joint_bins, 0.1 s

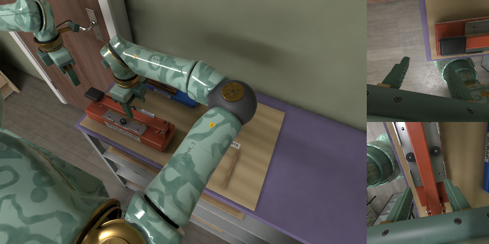R joints 110 15 -96 105 -111 101 -32, 408 -9 168, 0 1 -100, 100 -1 0, 58. L joints 106 56 -84 123 142 -121 -91, 400 233 199, -1 0 -100, -35 -94 0, 66. Torso joints 316. Base. Camera 101 -322 739, 48 23 -85, 44 -90 1

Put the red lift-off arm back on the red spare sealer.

132 137 129 134 131 131 123 162 128 128 128 128 128 128 128 153 128 128 128 128
